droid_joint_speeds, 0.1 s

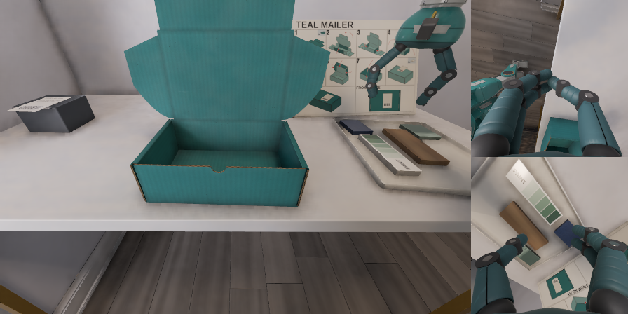R joints 89 56 -76 53 95 -85 -34, 610 -355 124, 0 1 -100, 65 76 1, 70, tips 0 -44 146, 12 43 146, -12 43 147. L joints 65 98 -62 119 95 -76 -135, 368 389 124, -1 0 -100, 99 12 -1, 0, tips 0 6 143, 12 -4 146, -12 -3 146. Torso joints 471. Base. Head 0 34. Camera 197 -1 240, 82 0 -57, 0 -100 0

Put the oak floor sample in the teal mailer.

[0.00, -0.02, 0.00, -0.05, 0.00, 0.00, -0.03, 0.44, 0.000, 0.000, 0.000, 0.000, 0.000, 0.000, 0.000, 0.000, 0.000, 0.01, -0.02, 0.00, -0.01, -0.01, -0.02, 0.01, 1.00, 0.000, 0.000, 0.000, 0.000, 0.000, 0.000, 0.000, 0.000, 0.000, 0.000, 0.158, -0.128, 0.00, 0.00, 0.00]
